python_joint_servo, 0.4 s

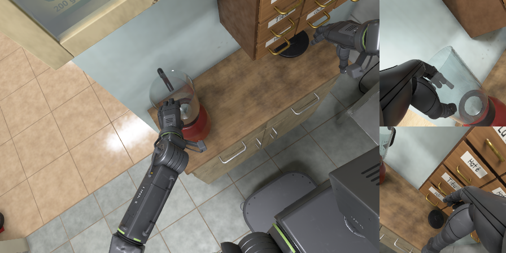R joints 4 131 38 132 -65 66 -118, 365 -190 1249, 0 0 -100, 100 0 0, 81, tips 13 -10 103, 18 89 104, 3 90 105, -11 90 102, -24 88 86. L joints 126 69 -121 130 55 -41 57, 508 187 1117, 34 -14 -93, -85 37 -37, 40, tips 13 -13 104, 17 -66 105, 4 -65 105, -10 -66 102, -23 -72 92. Torso joints 742. Camera 186 174 1869, 34 1 -94, -52 -83 -19
right.servo_j([0.062, 2.294, 0.665, 2.300, -1.142, 1.155, -2.068])
right.gripper.move(0.081)
right.move_thumb(0.013, -0.010, 0.103)
right.move_index(0.018, 0.089, 0.104)
right.move_middle(0.003, 0.090, 0.105)
right.move_ring(-0.011, 0.090, 0.102)
right.move_little(-0.024, 0.088, 0.086)
left.servo_j([2.195, 1.204, -2.107, 2.266, 0.966, -0.713, 0.994])
left.gripper.move(0.040)
left.move_thumb(0.013, -0.013, 0.104)
left.move_index(0.017, -0.066, 0.105)
left.move_middle(0.004, -0.065, 0.105)
left.move_ring(-0.010, -0.066, 0.102)
left.move_little(-0.023, -0.072, 0.092)
torso.move(0.742)

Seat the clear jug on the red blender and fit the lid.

right.servo_j([0.050, 2.271, 0.633, 2.308, -1.160, 1.155, -2.063])
left.servo_j([2.210, 1.200, -2.101, 2.261, 0.996, -0.720, 0.978])
left.move_middle(0.004, -0.066, 0.105)
left.move_little(-0.023, -0.068, 0.092)
